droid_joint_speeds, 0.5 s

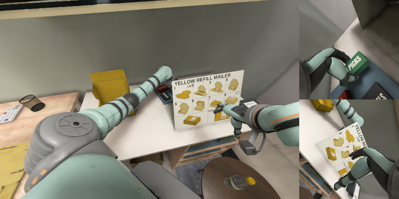R joints 77 51 -55 133 91 -103 73, 394 -56 251, 21 -18 -96, 65 76 0, 81, tips 13 -10 103, 18 89 104, 3 89 105. L joints 52 27 -12 55 69 -73 -7, 663 237 70, 8 0 -100, -84 54 -7, 38, tips 13 -13 105, 18 -63 105, 4 -64 105. Torso joints 309. Base. Head 36 44. Camera 92 49 578, 53 42 -73, 59 -81 -4

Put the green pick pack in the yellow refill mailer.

[0.00, 0.00, 0.00, 0.00, 0.00, 0.00, 0.00, 0.00, 0.000, 0.000, 0.000, 0.000, 0.000, 0.000, 0.000, 0.000, 0.000, -0.43, 0.28, 0.10, 0.88, 0.21, -0.40, 0.44, 0.71, 0.000, 0.000, 0.000, 0.000, 0.000, 0.000, 0.000, 0.000, 0.000, 0.000, 0.000, 0.000, 0.000, 0.00, 0.00]
